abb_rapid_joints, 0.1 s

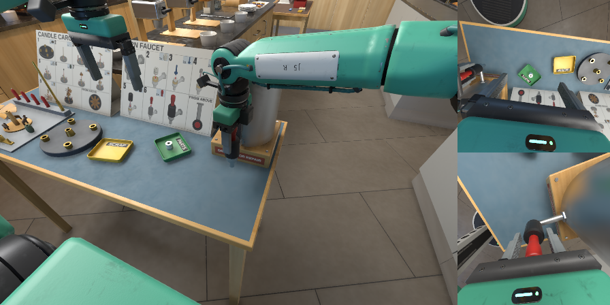R joints 115 -11 -107 74 -60 77 -8, 524 198 144, 0 0 -100, 100 -8 0, 53. L joints 160 71 -134 108 116 -106 33, 443 448 306, 0 0 -100, 0 100 0, 110. Torso joints 562. Camera 130 36 508, 67 29 -69, 40 -92 0
T_ROB_R: MoveAbsJ [114.5,-10.8,-107.5,74.3,-60.3,76.7,-7.7], vmax, fine, tool0;
T_ROB_R: g_MoveTo 53.5;
T_ROB_L: MoveAbsJ [160.0,70.5,-134.1,108.4,116.0,-106.1,33.1], vmax, fine, tool0;
T_ROB_L: g_MoveTo 110.0;
Set_torso [562.2];

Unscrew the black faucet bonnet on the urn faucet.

T_ROB_R: MoveAbsJ [115.2,-11.1,-108.4,74.2,-59.2,76.1,1.7], vmax, fine, tool0;
T_ROB_R: g_MoveTo 32.5;
